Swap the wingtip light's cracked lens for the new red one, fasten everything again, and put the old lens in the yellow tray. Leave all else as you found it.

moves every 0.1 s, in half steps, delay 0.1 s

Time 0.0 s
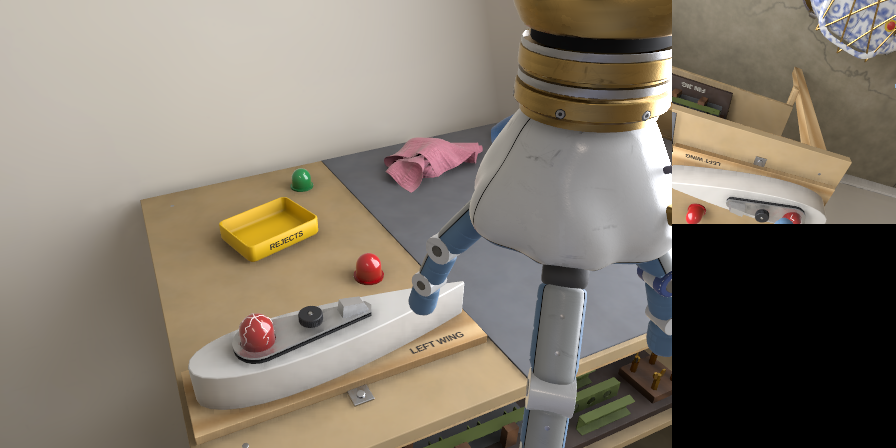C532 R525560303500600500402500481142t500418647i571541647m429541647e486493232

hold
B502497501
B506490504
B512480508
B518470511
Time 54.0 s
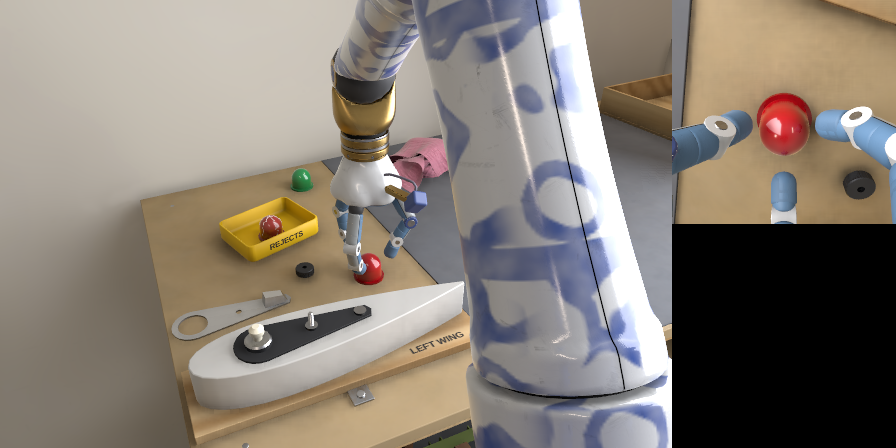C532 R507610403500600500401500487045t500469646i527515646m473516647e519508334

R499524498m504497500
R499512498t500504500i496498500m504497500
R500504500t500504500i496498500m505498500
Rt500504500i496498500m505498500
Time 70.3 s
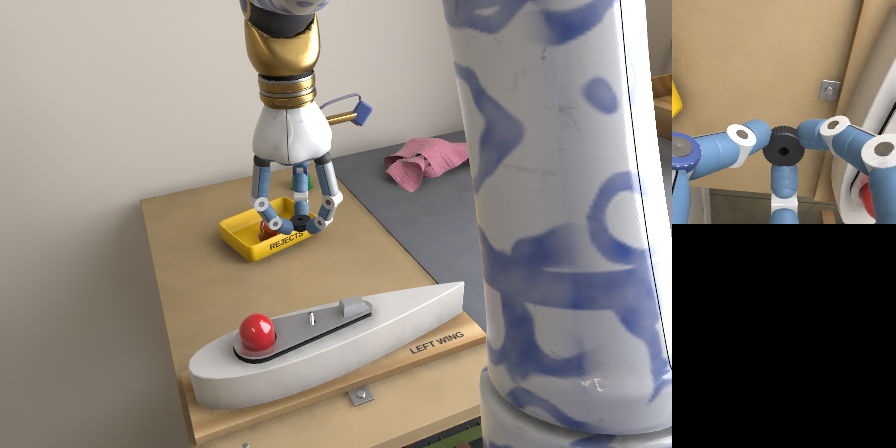C532 R487585383500600501501501400019t500482646i515509646m485509646e522496310

R512502387498474499500
R509510412498480499500
R506520446498488499500
R502522477
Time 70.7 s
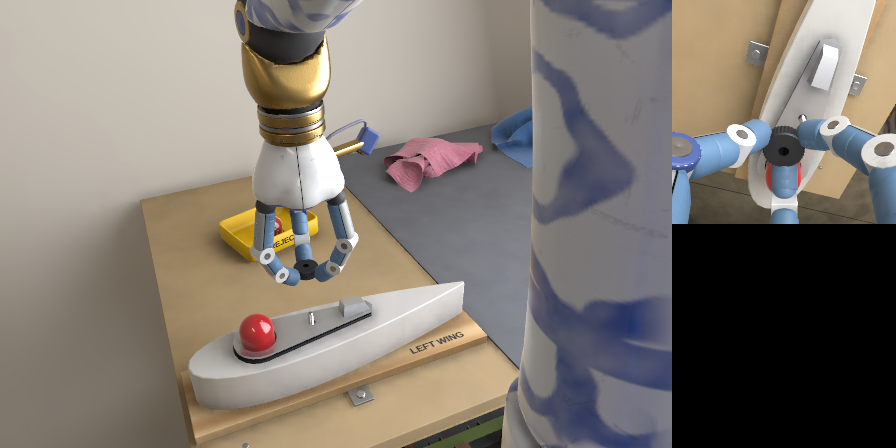C532 R489586362500600501517501401019t500482646i515509646m485509646e525493295

R500512492498498501500
hold
hold
hold
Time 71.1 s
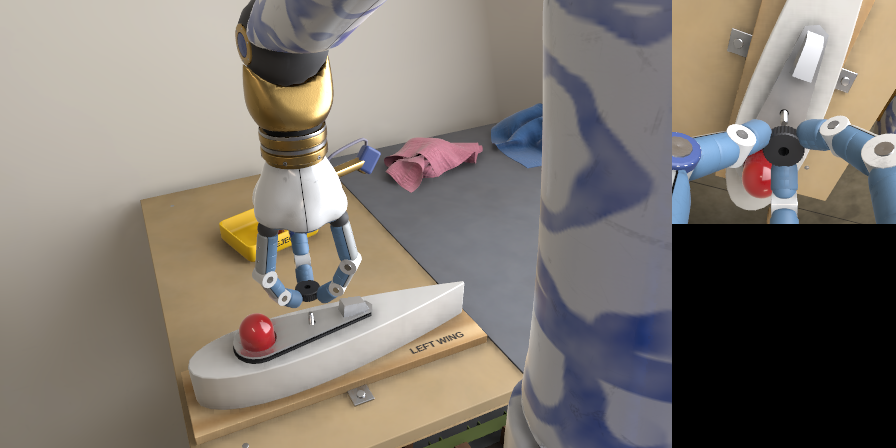C532 R489589360500600500519500402019t500482646i515509646m485509646e525493295

R502512501
R502522499
R500524500
R500518500
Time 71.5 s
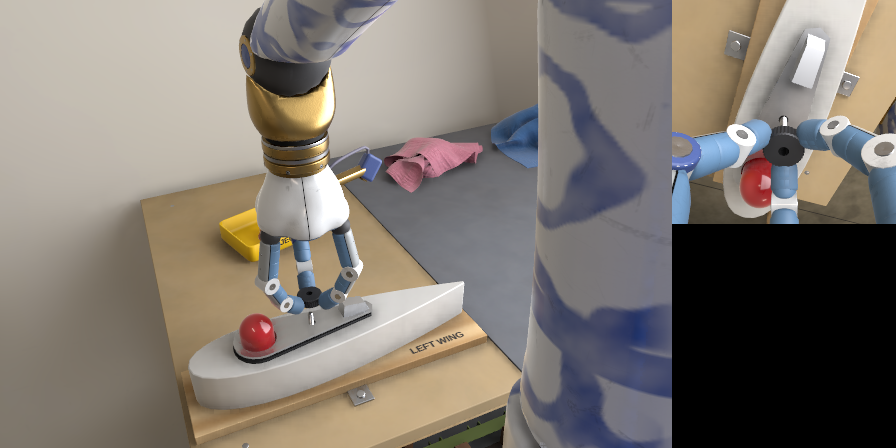C532 R490592360500600500518500402019t500482646i515509646m485509646e525493296

R500514500
R500510500
R500506500
hold
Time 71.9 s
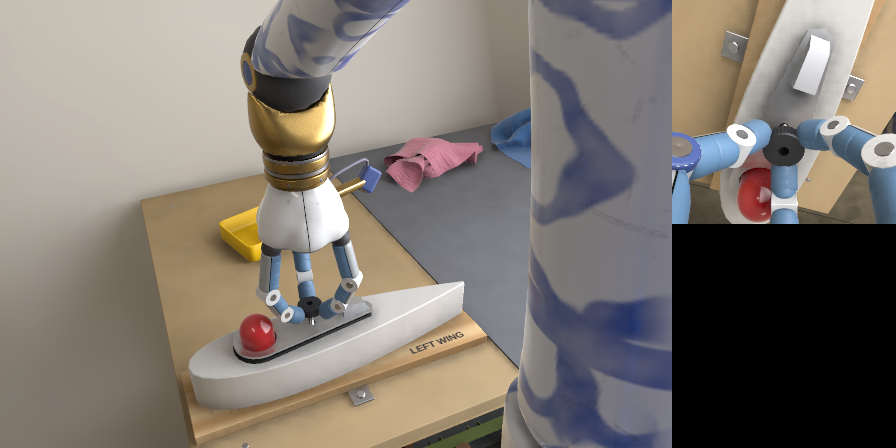C532 R489595360500600500518500402019t500482646i515509646m485509646e524494298

hold
hold
R500508500
R500518500500504500500
R500514500500526500500
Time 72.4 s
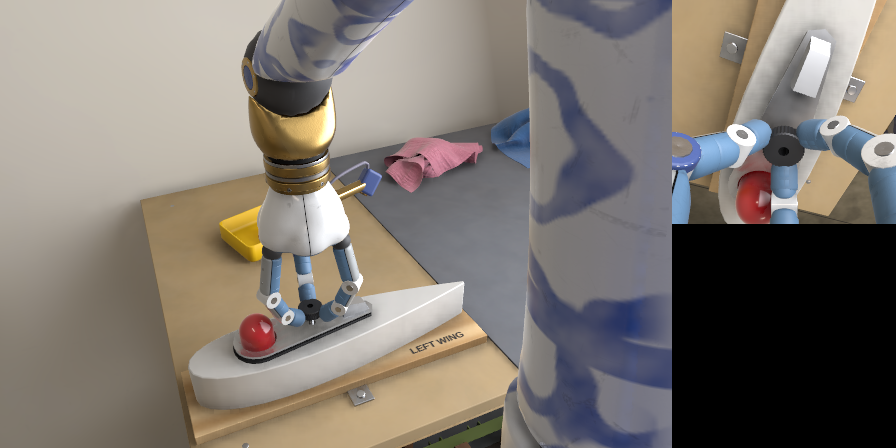C532 R489596360500600500518500402019t500482646i515509646m485509646e524494298

R500506500500554500500
R500502500500586500500
R500502500500608500500
R500502500500620500500
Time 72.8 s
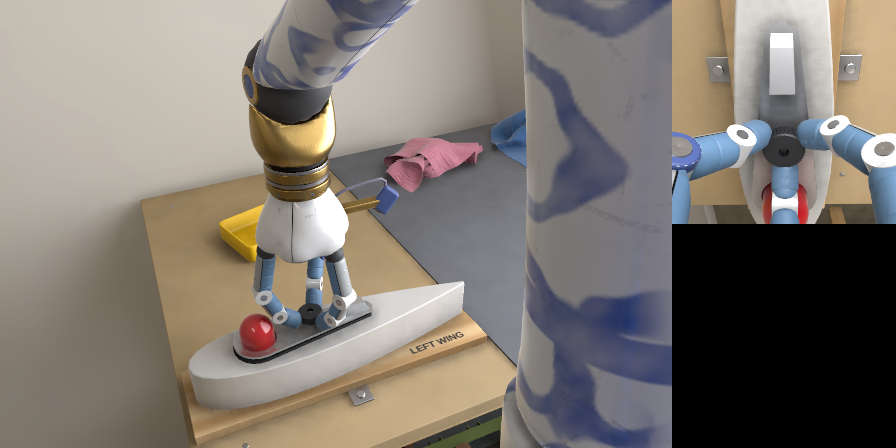C532 R489597360500600500463500407019t500482646i515509646m485509646e524494298

R500502500500622500500
R500502500498622501500
R500502500498622501500
R500502500500620500500
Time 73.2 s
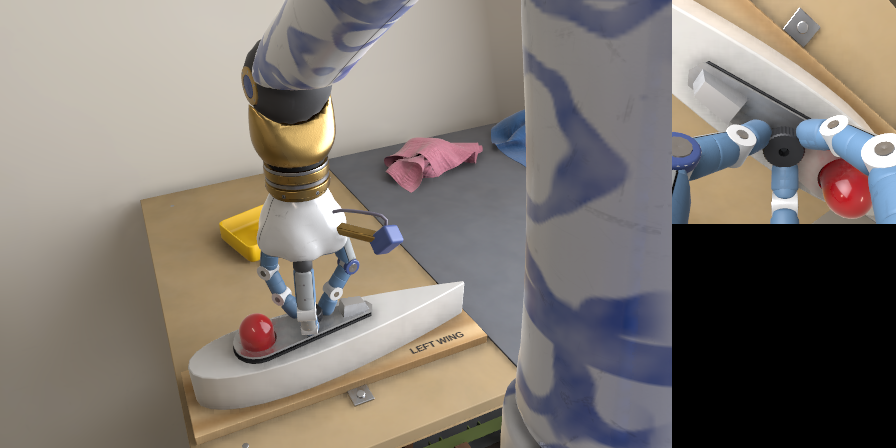C532 R489597360500600500405500468019t500482646i515509646m485510646e524494299

R500502500500622500500i483491491m515490492
R500502500500622500500
R500502500498622501500
R500502500500622500500
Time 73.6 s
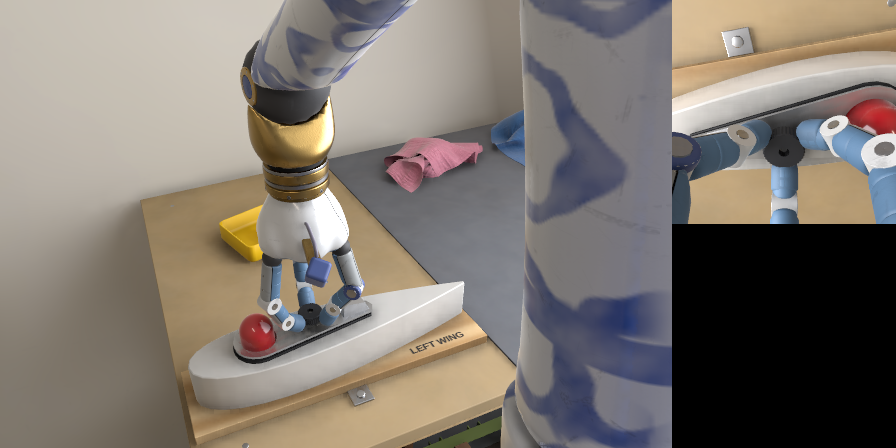C532 R489597360500600500414500551019t500482646i515509646m485509646e524494299

R501502502500624500500
R501502502501622502500
R501502502501622502500
R500502500500622500500
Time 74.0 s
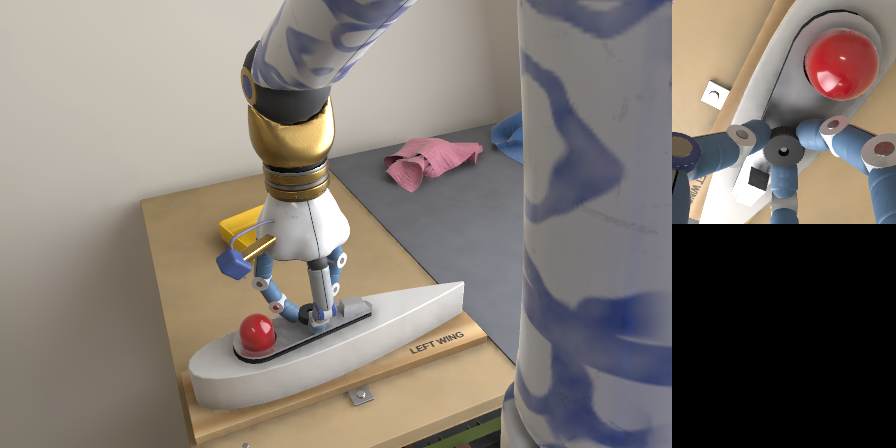C532 R489597360500600500484500599019t500482646i515509646m485509646e524494298

R500502500500622500500
R501502502500622500500
R501502502500622500500
R501502502500622500500
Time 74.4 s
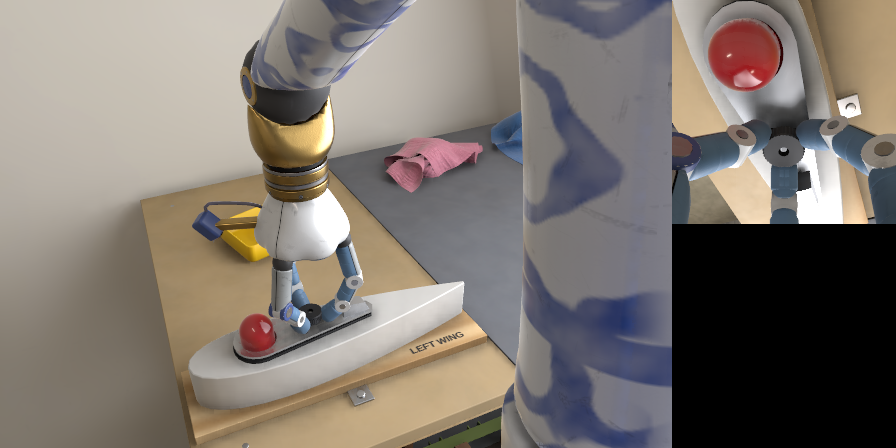C532 R489597360501600500565500576019t500482646i515509646m485509646e523494299

R500500500501622502500
R500500500501622502500
R500502500500622500500
R500502500500622500500
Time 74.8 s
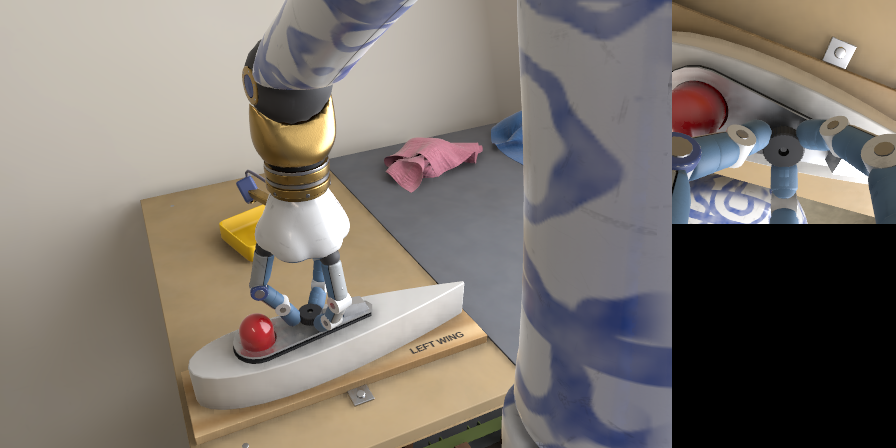C532 R489597360500600500600500499019t500482646i515509646m485509646e523494298

R500500500500618500500
R500500500500602500500
R500502500500580500500
R500502500500546500500
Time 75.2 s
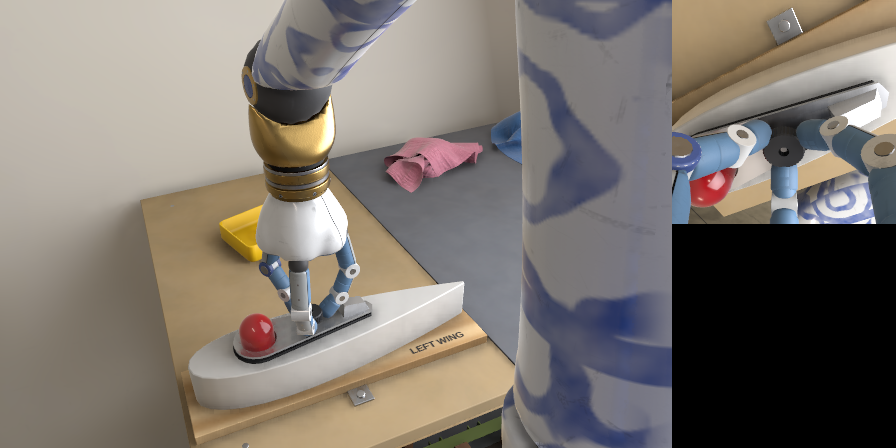C532 R489597360500600500574500432019t500482646i515509646m485509646e523494298

R500500500500518500500
hold
hold
R500498500t500510496i488493494m512492494
R500494500500498500500t500504498i496497498m504497498
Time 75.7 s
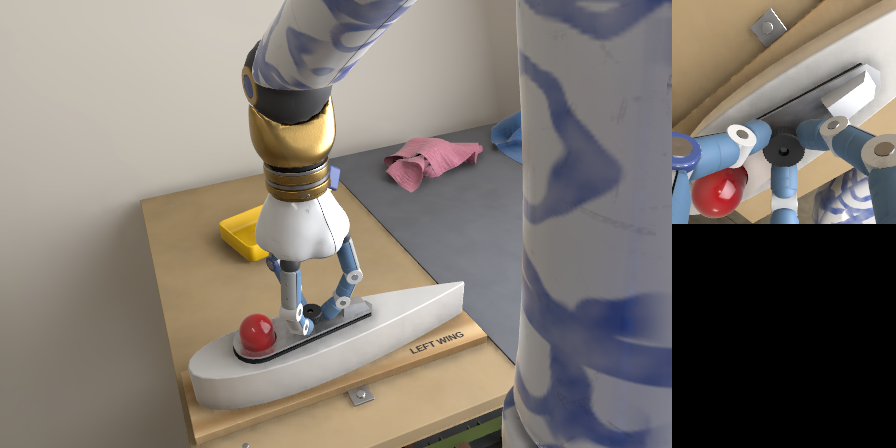C532 R489597360500600500568500427019t500482646i515509646m484509646e523494298

R500490500500488500500t500499500i501500500m499500500
R501488502500470500500t500499500i501501500m499501500
R501488502500434500500t500499500i501501500m499501500
R500494500500402500500t500498499i502501499m499501499
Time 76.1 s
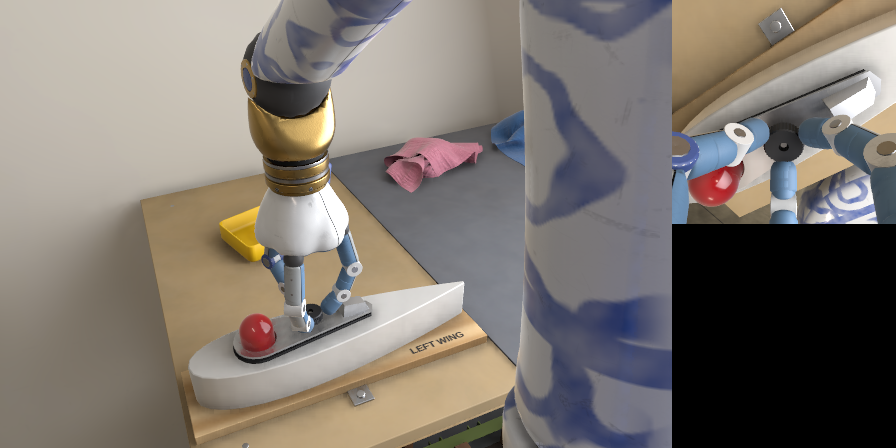C532 R489595360500600500583500445024t500480646i517510647m482510647e524494298

R500498500500384500500t500497499i503501499m498502499
R500500500500378500500t500497500i503502500
R500500500500376500500
R500500500500376500500t500498501i502501501m498501501
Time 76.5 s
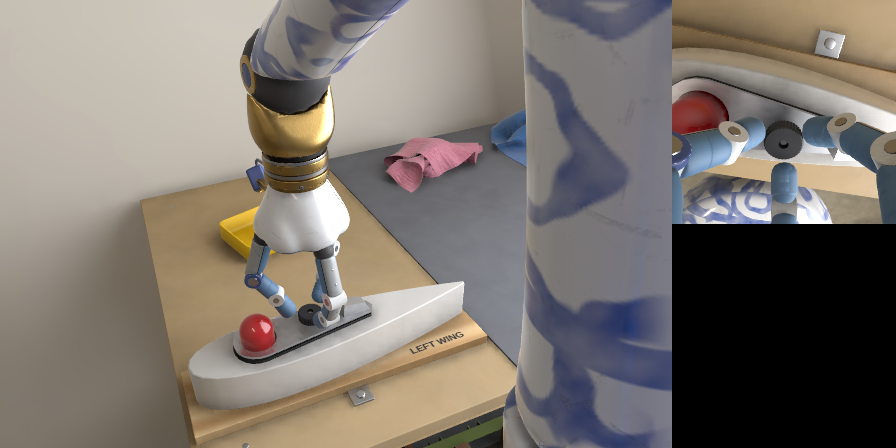C532 R489595360500600500596500527029t500477646i520512646m480512646e524494298

R502500499500378500500
R500500500500376500500
R500498500500376500500
R500498500500376500500
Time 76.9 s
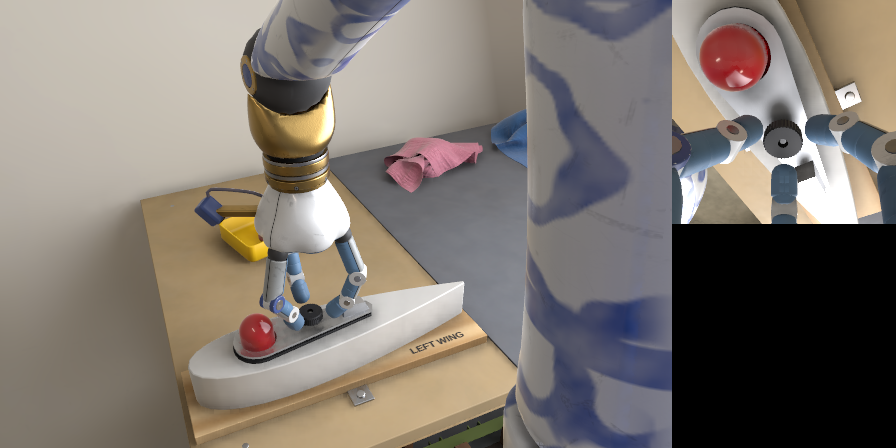C532 R489595360500600500539500592032t500476646i521512647m479512647e524494298

R500500500500376500500
R500500500500376500500
R500500500500376500500
R500500500500376500500
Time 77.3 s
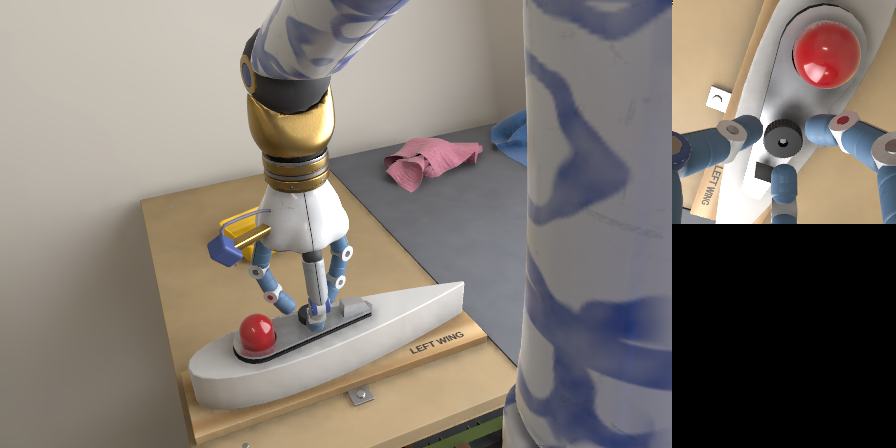C532 R489595360500600500454500589032t500476646i521512647m479512647e524494297

R500500500500374500500
R500500500500376500500
R500500500502378499500
R500500500502376499500
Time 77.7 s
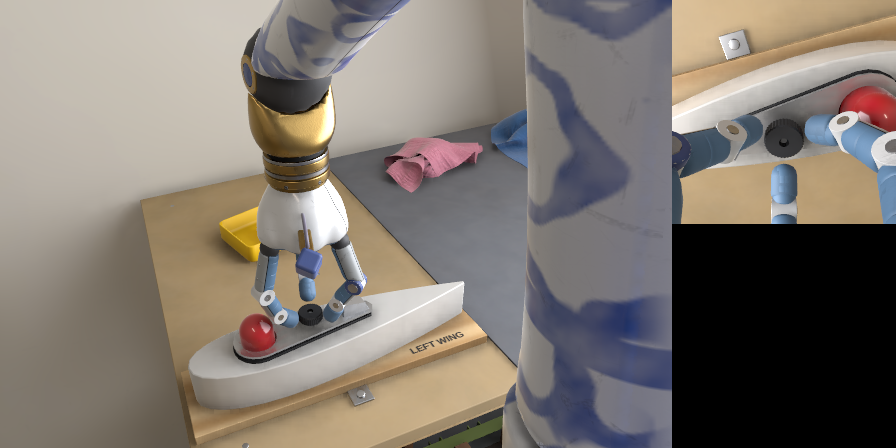C532 R489595360500600500402500519032t500476646i521512647m479512647e524494298

R500498500500376500500
R500498500499378498500
R500500500499376498500
R500500500500378500500
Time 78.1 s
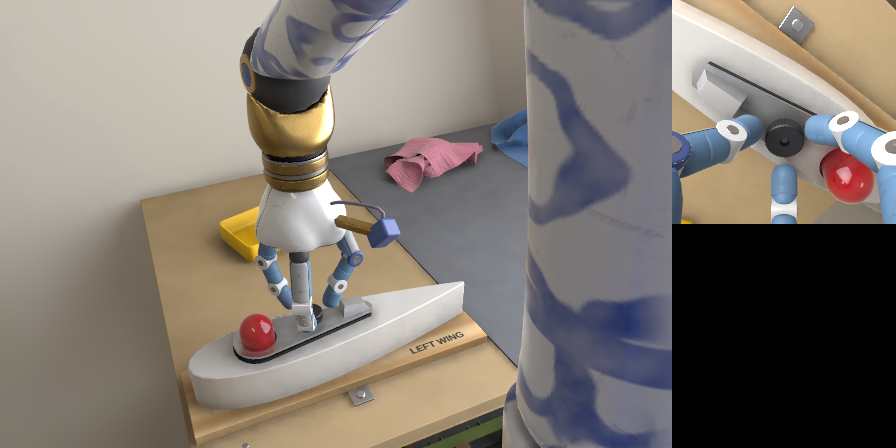C532 R489595360500600500424500435032t500476646i521512647m479512647e524494298

R500502500500388500500
R500506500500404500500t500502500i497498500m503498500
R500510500500430500500t500505500i495497500m505497500
R502510499500458500500
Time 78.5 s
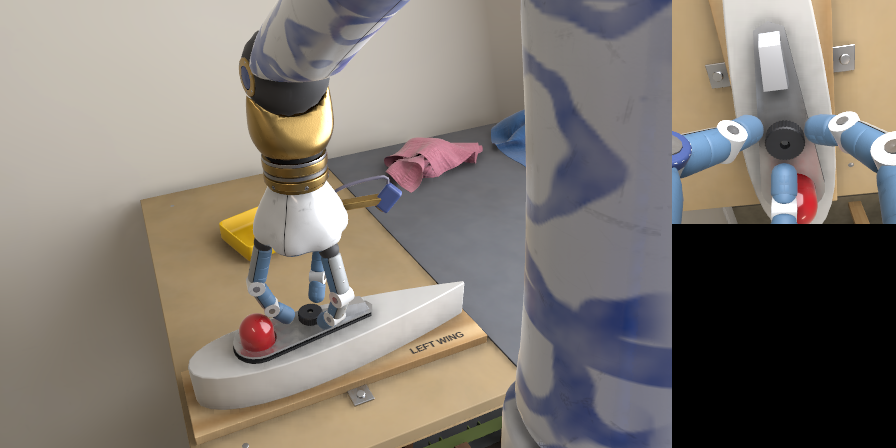C532 R489596360500600500482500402028t500478646i519511647m481511647e524494298

R502506499502480499500t500505500i495497500m505497500
R500502500502498499500t500505500i500500499m502499500
R500502500500526500500t500504498i493496497m507496497
R500502500500556500500t500509495i486492492m514493492
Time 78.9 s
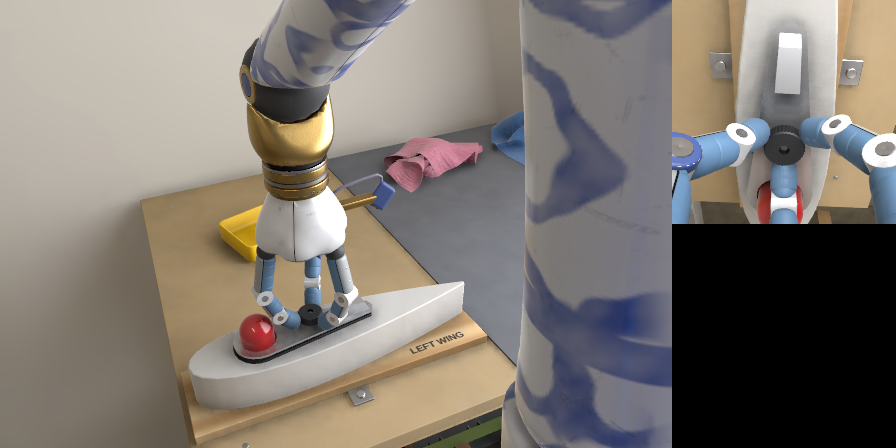C532 R489597360500600500484500401022t500482647i517510647m483510647e524494298

R500500500501588502500t500513493i481489489m518489489
R500500500501612502500
R500500500500622500500i482491490
R500500500498624501500
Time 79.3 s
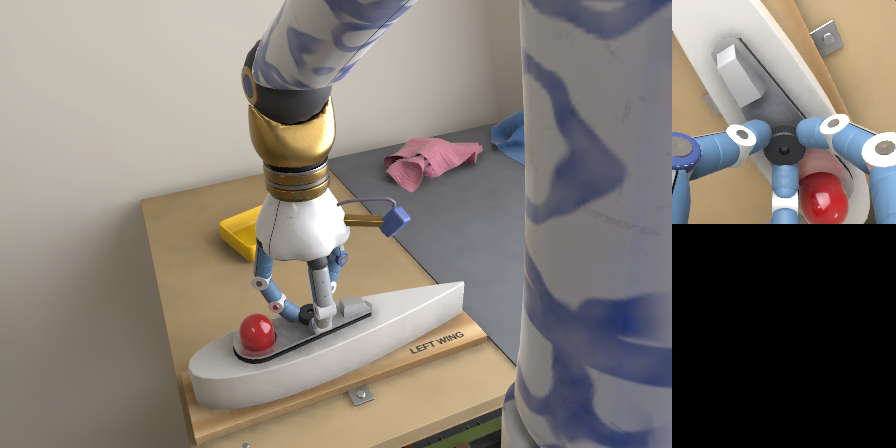C532 R489597360500600500422500437019t500482646i516508646m485510646e524494298

R500500500498626501500m516489491
R500500500500626500500
R500500500500624500500
R500500500500624500500
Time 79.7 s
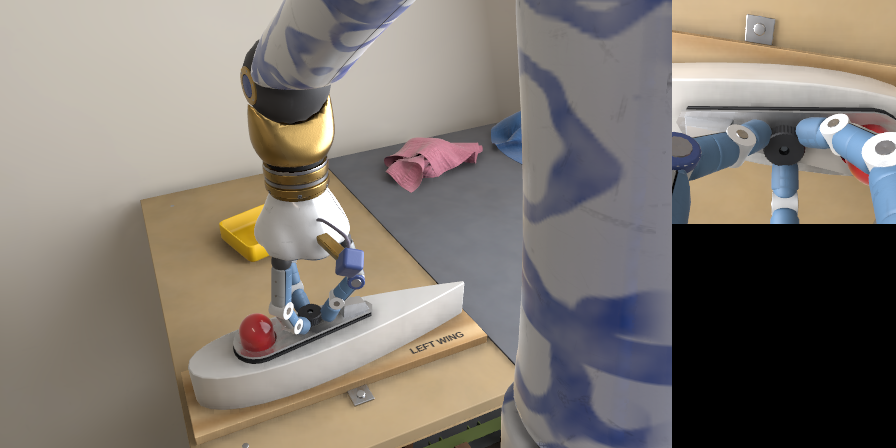C532 R489597360500600500402500522019t500482646i516508646m485509646e523494298

R500500500500624500500
R500500500500624500500i481493491m515489491
R500500500501624502500
R500500500501624502500
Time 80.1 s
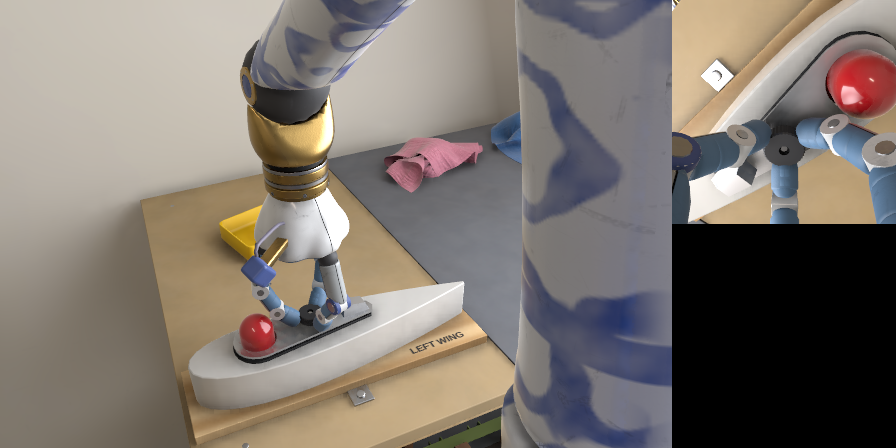C532 R489597360500600500456500590019t500482646i516509646m485509646e523494298

R500500500500624500500
R501500502500624500500
R501500502500624500500
R500500500500624500500
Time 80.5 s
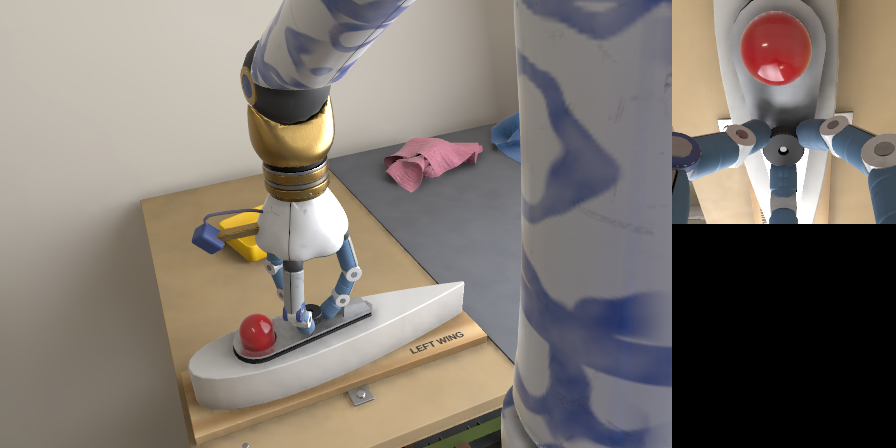C532 R489597360500600500542500591019t500482646i515509646m484508646e523494299

R500500500500624500500
R500500500500624500500
R500500500500626500500
R500500500500626500500
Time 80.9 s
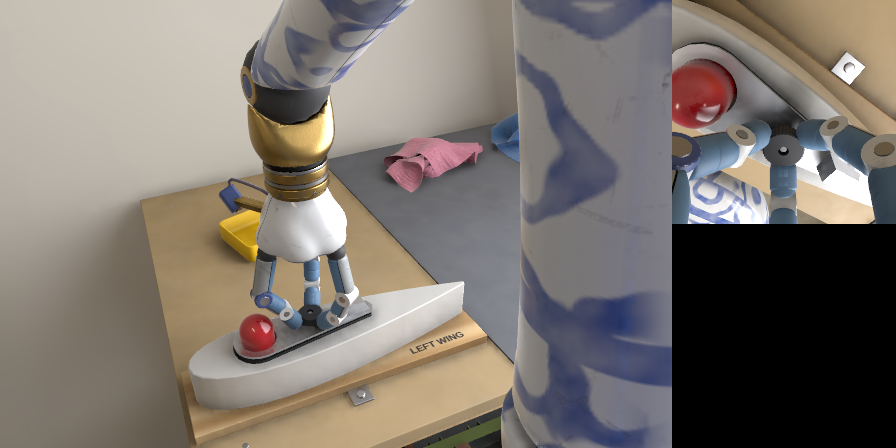C532 R489597360500600499597500524019t500482646i515509646m484508646e523494299

R500500500502624499500
R500500500502620499500i483491491
R500500500500606500500
R500500500500584500500
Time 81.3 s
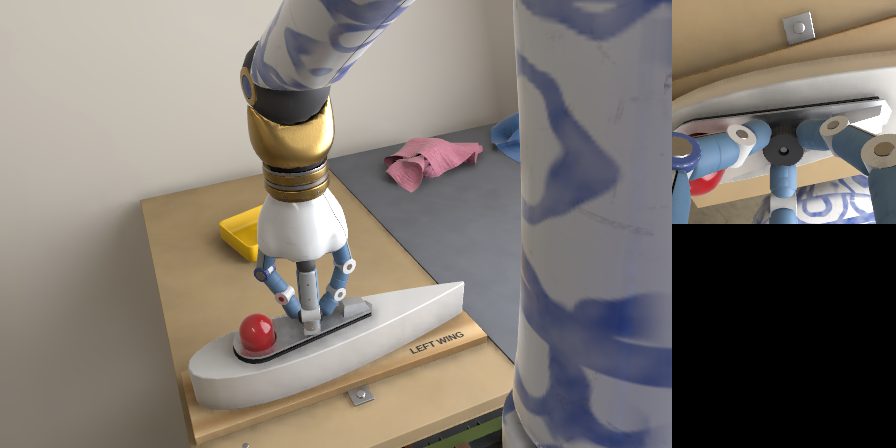C532 R489597360500600500582500443019t500482646i515509646m484509646e523494298

R500500500500548500500
hold
hold
hold
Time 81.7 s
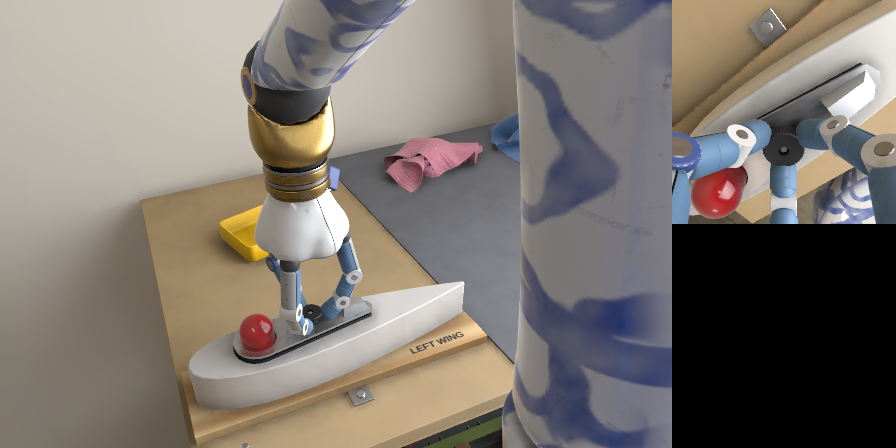C532 R489597360500600500568500427019t500482646i515509646m484509646e523494298

R501496502t500507497i491496496m509495496
R501494502500498500500t500501500i499500500m501500500
R500490500500488500500t500499500i501500500m499500500
R500488500500472500500t500498500i501500500m499500500
R500490500500436500500t500498499i502501499m499500499
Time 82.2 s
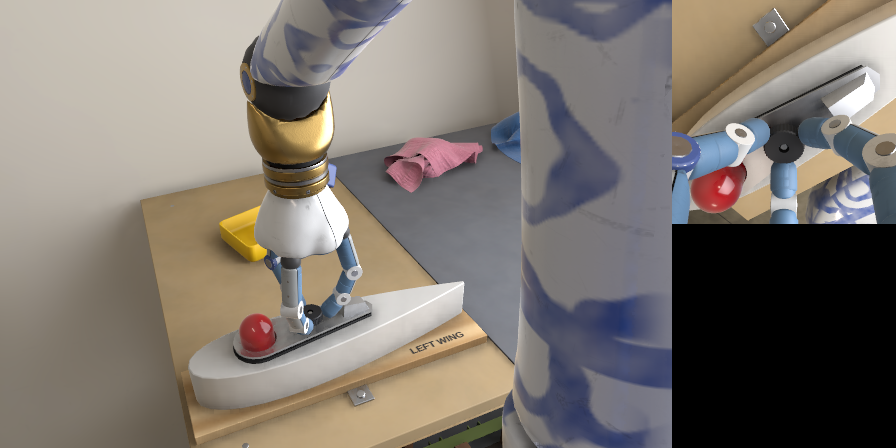C532 R489596360500600500575500434024t500480646i517510647m482510647e523494298

R500496500500402500500t500497499i502501499m499501499
R500498500500382500500i503501500m498502499
R500500500500378500500t500498500i503502500m497502500
R500500500500378500500t500498501
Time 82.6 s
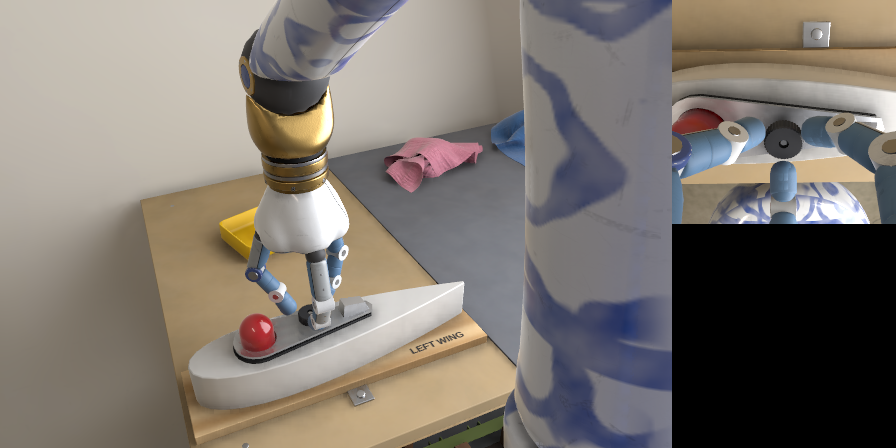C532 R489595360500600500600500505029t500477646i520511646m480511646e523494297

R500500500500376500500
R502500499500374500500m499501500
R502500499500376500500
R500500500500376500500
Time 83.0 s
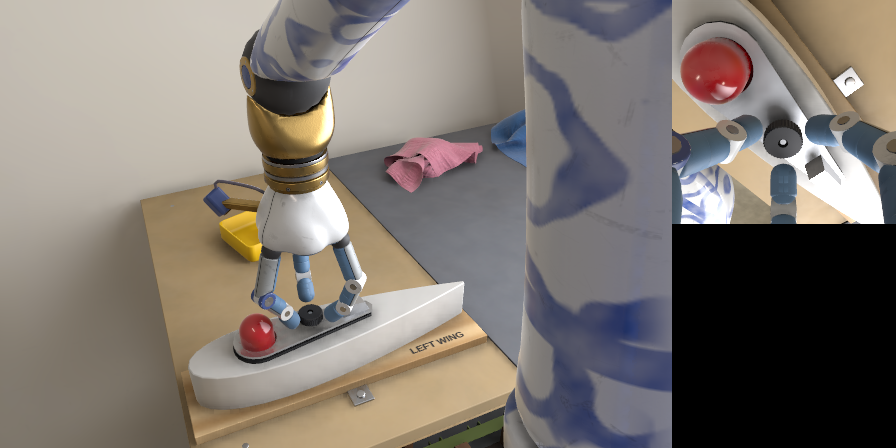C532 R490595360500600500559500581032t500476646i521512646m479512646e524494297

R498498501500376500500
R500498500500376500500
R500500500499374498500
R500500500499374498500
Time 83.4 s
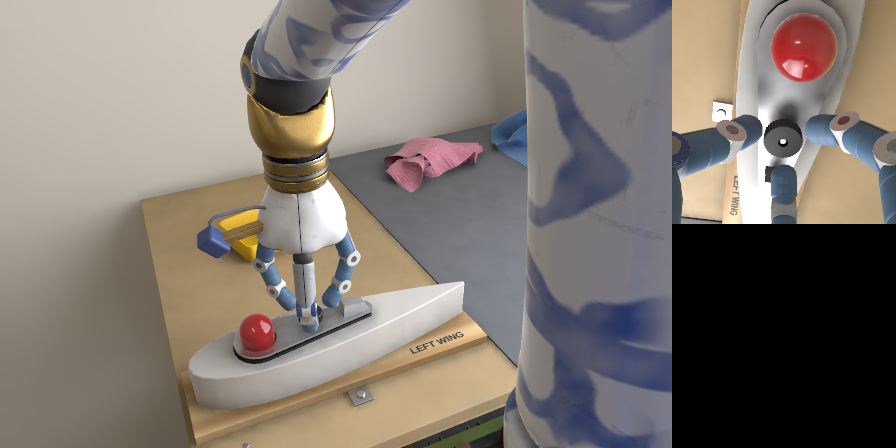C532 R489595360500600500474500596032t500476646i521512646m479512646e524494297

R500500500500376500500
R500500500500378500500
R500500500500378500500
R500500500500376500500
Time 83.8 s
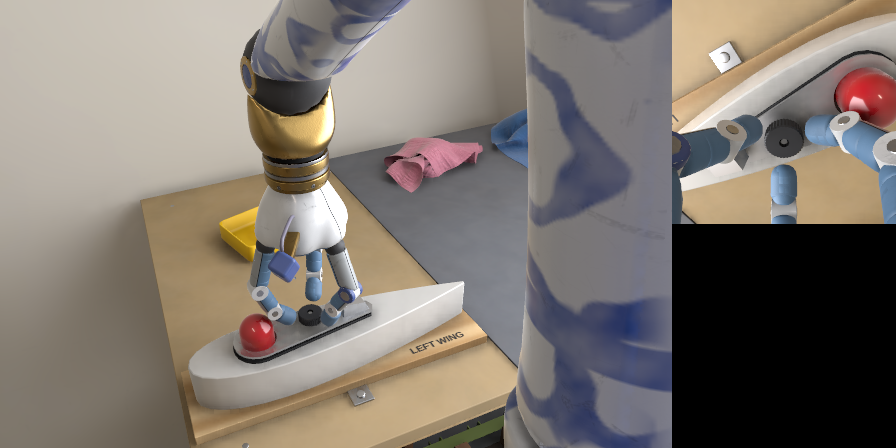C532 R489595360500600500409500540032t500476646i521512646m479512646e524494297

R500500500500376500500
R500500500500376500500
R500500500499376498500
R500498500502376499500
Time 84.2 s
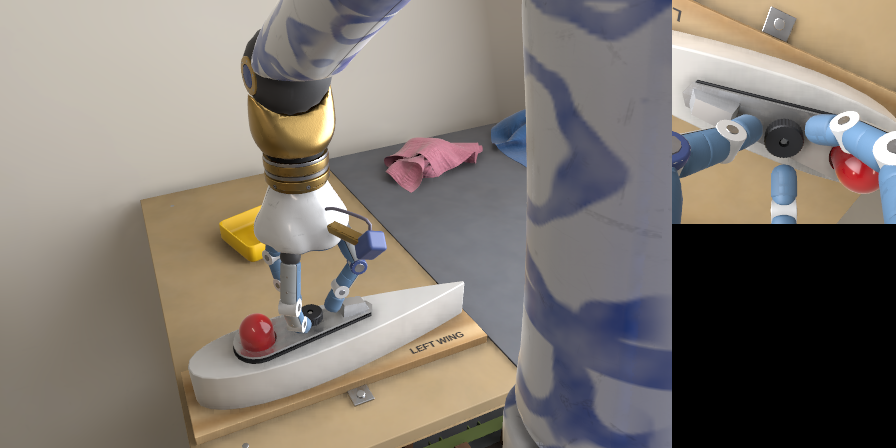C532 R489595360500600500411500454032t500476646i521512646m479512646e524494298

R500500500502378499500
R502502499500388500500
R500506500500404500500t500502500i498499500m502499500
R500508500500432500500t500505500i496498500m504498500
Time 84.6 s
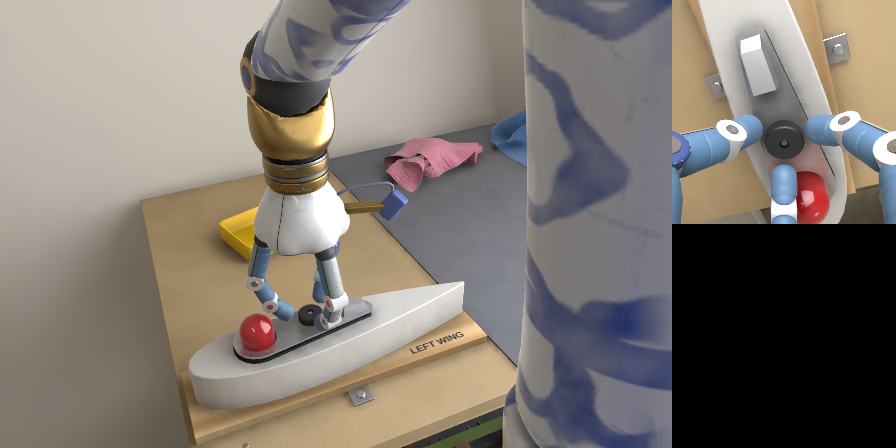C532 R489596360500600500471500404032t500476646i521512646m479512646e524494298

R500510500500458500500
R501506502500480500500t500505500i496498500m504498500
R500502500500498500500t500505500i496498500m504498500
R500500500500526500500t500501500i500499500m501500500
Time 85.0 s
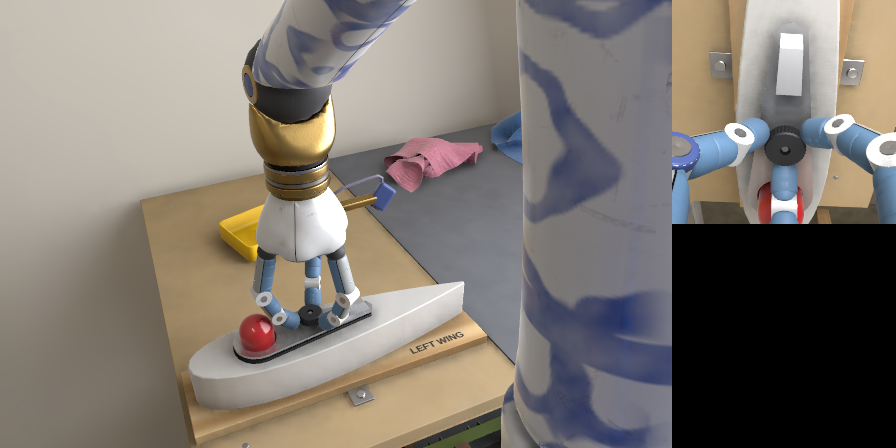C532 R489597360500600500490500401023t500481647i517510647m483510647e523494299

R500500500500556500500t500505497i493496496m507496496
R500502500500588500500t500510494i486492492m513492492
R500500500500612500500t500514493i482491490m516489490
R500500500500622500500t500513494m515490492
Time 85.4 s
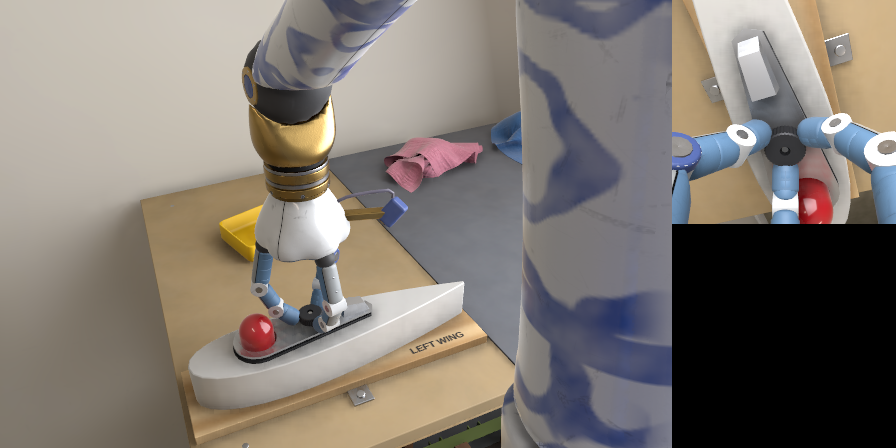C532 R489597360500600500437500422020t500483646i517508646m485510645e523494299

R500498500500624500500i483493491m514490492
R500498500500624500500i482493491
R500498500500624500500
R500498500500624500500
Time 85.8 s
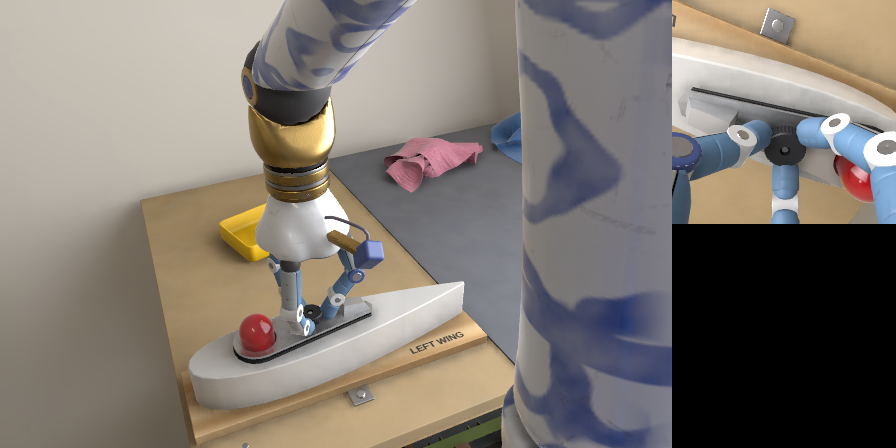C532 R490597360500600500400500500020t500483646i516508646m485510645e523494298

R500500500500624500500
R498500501501624502500
R498498501501624502500
R501498502500624500500
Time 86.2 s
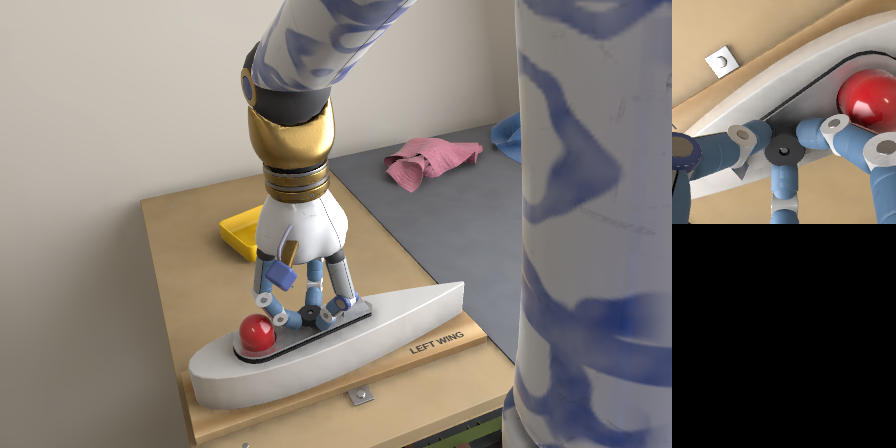C532 R489597360500600500438500578020t500482646i516508645m485509645e523494298

R501500502500624500500
R501500502500624500500
R501498502501624502500i483494492m514490492
R501500502501624502500
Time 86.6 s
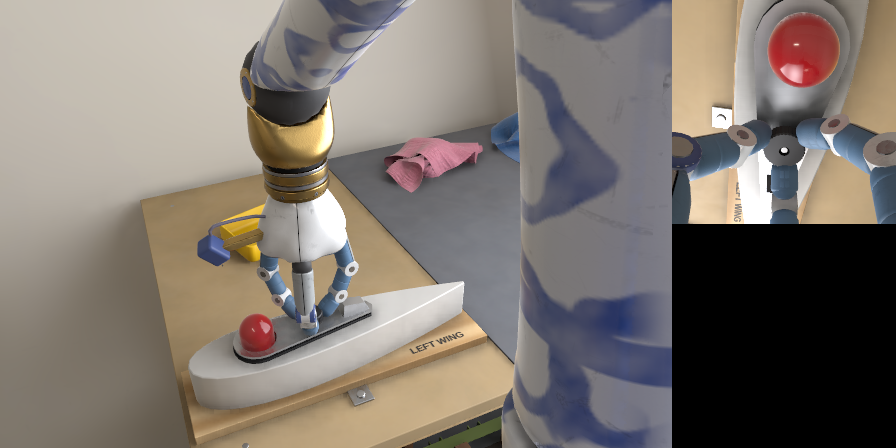C532 R489597360500600500521500598020t500482646i516508645m484509645e523494299

R501500502500624500500
R501500502500624500500
R501500502500626500500
R502498499500624500500
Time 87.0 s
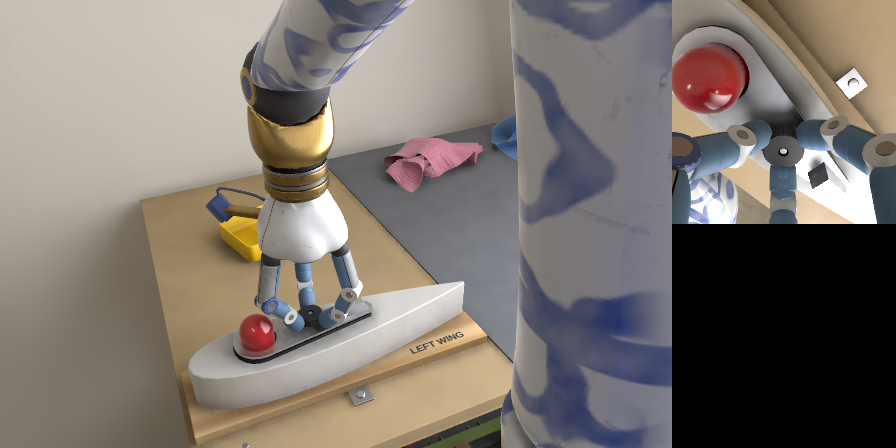C532 R489597360500600500590500544020t500482646i515509646m484509646e523494299

R500500500500624500500
R500500500500624500500
R500500500500620500500
R500500500500606500500
